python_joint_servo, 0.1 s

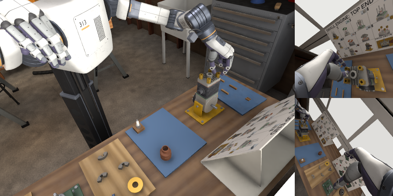R joints 51 117 2 129 -59 86 -145, 292 -344 495, 0 0 -100, 100 0 0, 96, tips 15 -12 123, 21 106 124, 4 106 125, -13 107 122, -28 104 102. L joints 65 27 -58 99 40 -90 50, 618 88 219, 0 1 -100, -100 9 0, 7, tips 15 -31 125, 15 -63 126, 6 -43 74, -10 -40 65, -21 -39 60. Torso joints 801. Base. Camera 659 -577 668, -37 65 -67, 91 41 -10
right.servo_j([0.884, 2.037, 0.036, 2.247, -1.038, 1.505, -2.531])
right.gripper.move(0.096)
right.move_thumb(0.015, -0.012, 0.123)
right.move_index(0.021, 0.106, 0.124)
right.move_middle(0.004, 0.106, 0.125)
right.move_ring(-0.013, 0.107, 0.122)
right.move_little(-0.028, 0.104, 0.102)
left.servo_j([1.140, 0.476, -1.011, 1.727, 0.697, -1.563, 0.876])
left.gripper.move(0.007)
left.move_thumb(0.015, -0.031, 0.125)
left.move_index(0.015, -0.063, 0.126)
left.move_middle(0.006, -0.043, 0.074)
left.move_ring(-0.010, -0.040, 0.065)
left.move_little(-0.021, -0.039, 0.060)
torso.move(0.801)
base.move(0.000, 0.000, 0.000)

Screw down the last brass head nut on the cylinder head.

right.servo_j([0.879, 2.038, 0.039, 2.247, -1.038, 1.503, -2.530])
left.servo_j([1.136, 0.479, -1.012, 1.724, 0.699, -1.553, 0.867])
left.gripper.move(0.000)
left.move_thumb(0.015, -0.038, 0.125)
left.move_index(0.016, -0.057, 0.126)
left.move_ring(-0.010, -0.041, 0.066)
